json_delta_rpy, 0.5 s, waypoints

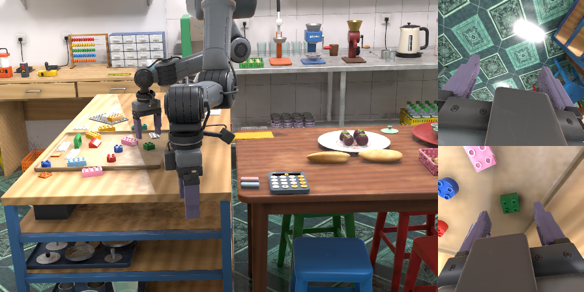R 239 -209 915, 0 -1 -100, -90 -44 0, 70. L 203 736 1043, 0 0 -100, 0 -100 0, 94. Base. Camera 321 1832 1527, -16 -94 -31, -98 18 -3

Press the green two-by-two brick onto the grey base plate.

{"right": {"position": {"x": 0.3, "y": 1.7, "z": -6.9}, "rotation": {"roll": 0.3, "pitch": 0.0, "yaw": 0.1}, "grip": 0.42}, "left": {"position": {"x": 0.1, "y": 0.2, "z": 0.2}}}
